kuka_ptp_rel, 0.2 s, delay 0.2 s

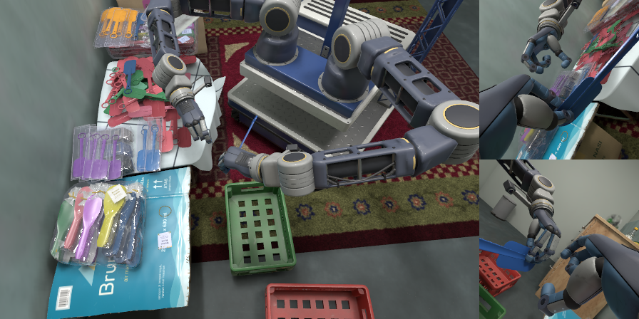R joints 65 87 85 119 -38 17 -42, 664 -21 468, 11 61 -78, 46 67 59, 29, tips 12 11 91, 13 68 91, 5 37 62, -8 34 55. L joints 60 82 82 106 -31 40 -60, 669 59 436, 0 -39 -92, -22 90 -38, 0, tips 13 -33 105, 17 -42 106, 3 -43 104, -10 -42 102. Torso joints 24. Camera 942 319 1065, -40 -34 -85, -64 77 -1

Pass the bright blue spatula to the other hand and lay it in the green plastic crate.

R: PTP_REL {A1 -3.69, A2 -8.01, A3 -5.99, A4 0.45, A5 3.58, A6 -9.09, A7 5.13}
R: GRIP(29.2)
L: PTP_REL {A1 -1.18, A2 -5.35, A3 -4.14, A4 0.36, A5 -0.60, A6 -1.34, A7 5.44}
